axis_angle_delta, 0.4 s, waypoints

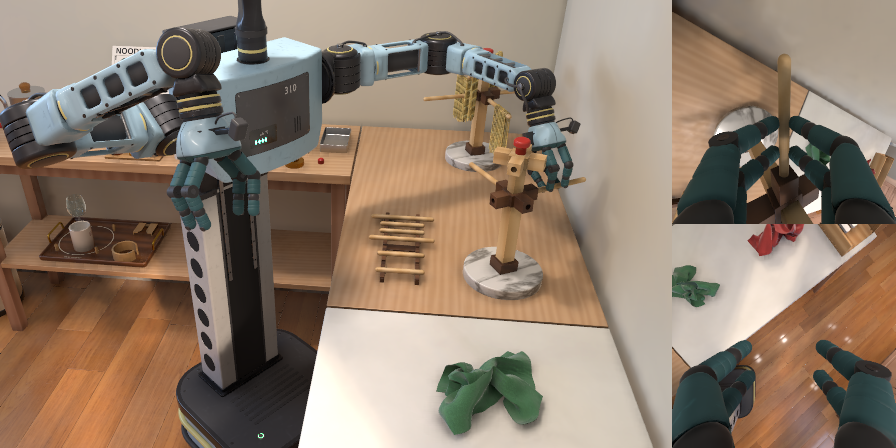R 452 -371 431, 37 -13 -92, 1 -99 14, 66, tips 19 -41 131, 19 41 131, -19 41 131, -19 -41 131. L 560 416 225, 47 -17 -87, 78 -39 50, 8, tips 19 12 130, 19 -12 131, -19 -12 131, -19 12 131. Base. Camera 1120 -798 897, -61 59 -53, 70 72 0

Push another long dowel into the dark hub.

right position: 0.0 0.0 0.0; gripper: 6.6; index: 0.0 0.1 0.0; middle: 0.0 0.0 0.0; ring: 0.0 0.0 0.0
left position: -0.2 -0.4 0.0; rotation: -0.71 0.01 -0.70 0.2; gripper: 0.0; thumb: -0.1 -0.5 -0.1; index: -0.1 0.6 -0.2; middle: -0.1 0.8 -0.4; ring: -0.1 -0.8 -0.3
base: 0.0 0.0 0.0
